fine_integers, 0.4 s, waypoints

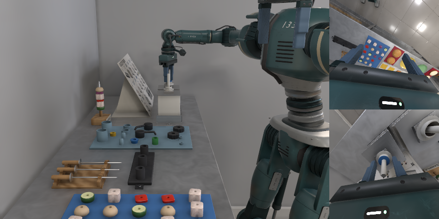R 307 -594 1046, -1 0 -100, 66 76 -1, 45. L 351 348 1294, 0 0 -100, 0 100 0, 110. Base. Camera 763 942 1341, -26 -93 -27, -96 27 0
30702,-59362,104602,-10959,-29343,89,4494,35128,34779,129406,-39,31412,-33,11000,0,0,0

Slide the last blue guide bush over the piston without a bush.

30698,-59362,106346,-10972,-29348,107,4492,35124,34763,129419,-39,31412,-33,11000,10,7,1
